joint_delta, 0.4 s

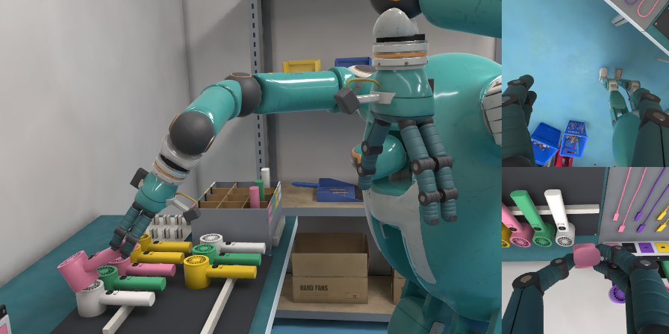R joints 105 22 -83 62 63 -86 3, 648 -28 171, 50 -30 -82, 48 88 -3, 21, tips 0 -19 144, 12 21 147, -12 17 146. L joints 92 99 -54 115 -66 103 -47, 359 358 316, 0 0 -100, 0 -100 0, 126, tips 0 75 145, 12 -74 147, -12 -74 147. Torso joints 468. Base. Camera 720 868 497, -32 -92 -23, -94 34 -5

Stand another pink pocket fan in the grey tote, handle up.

R517643586620639422446485t500530485i500472488m500479491 L501501501501500501500500 B500500500
